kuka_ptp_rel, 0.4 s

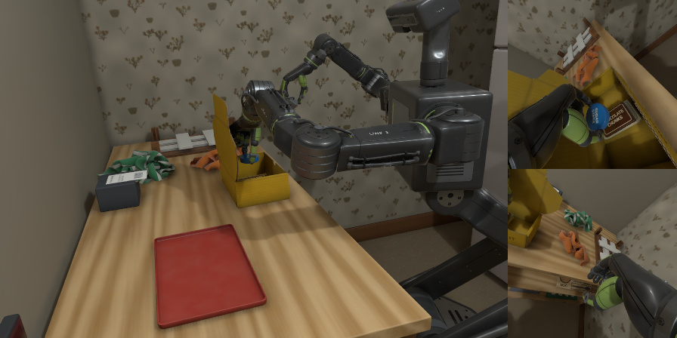R joints 84 90 -44 121 89 -88 31, 379 -391 201, 9 1 -100, 100 -1 9, 26, tips 15 26 124, 21 68 126, 4 67 125, -12 68 122, -27 70 109. L joints 92 21 -75 90 82 -69 2, 519 -32 109, 14 5 -99, -42 91 -1, 32, tips 14 -14 124, 15 -78 125, 6 -45 63, -10 -43 56, -22 -42 51. Torso joints 228. Base. Camera 382 1061 456, 11 -94 -33, -99 -8 -8

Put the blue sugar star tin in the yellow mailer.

R: GRIP(25.8)
L: PTP_REL {A1 -4.62, A2 0.68, A3 -2.19, A4 2.10, A5 -4.24, A6 3.23, A7 0.53}
L: GRIP(16.7)
